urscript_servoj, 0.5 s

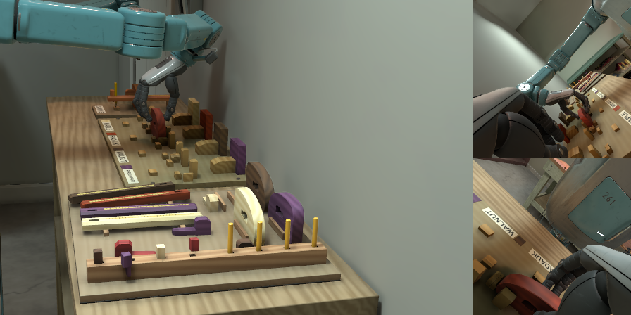R joints 93 21 -88 63 117 -107 -119, 488 -145 63, 0 0 -100, -97 26 0, 27, tips 15 26 124, 24 67 125, 7 67 125. L joints 78 29 -46 54 124 -91 -76, 565 144 164, -9 -52 -85, 14 84 -53, 5, tips 15 -37 124, 21 -56 125, 4 -57 125. Torso joints 267. Base. Camera -162 -1547 424, 50 82 -28, 86 -51 4
servoj([1.6191, 0.3666, -1.5289, 1.0975, 2.0344, -1.8674, -2.0753]) # right
rq_move(184) # right
set_thumb([0.015, 0.026, 0.124]) # right
set_index([0.024, 0.067, 0.125]) # right
set_middle([0.007, 0.067, 0.125]) # right
servoj([1.3602, 0.5124, -0.8068, 0.9438, 2.1597, -1.5962, -1.3271]) # left
rq_move(242) # left
set_thumb([0.015, -0.037, 0.124]) # left
set_index([0.021, -0.056, 0.125]) # left
set_middle([0.004, -0.057, 0.125]) # left
set_torso([0.267])
set_base([0.000, 0.000, 0.0000])

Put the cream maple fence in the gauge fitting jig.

servoj([1.6335, 0.3784, -1.5159, 1.1123, 2.0468, -1.8787, -2.0494]) # right
rq_move(175) # right
set_thumb([0.015, 0.024, 0.124]) # right
set_index([0.024, 0.069, 0.125]) # right
set_middle([0.007, 0.070, 0.125]) # right
servoj([1.3599, 0.5130, -0.8066, 0.9455, 2.1598, -1.5957, -1.3263]) # left
rq_move(241) # left
set_thumb([0.015, -0.036, 0.124]) # left
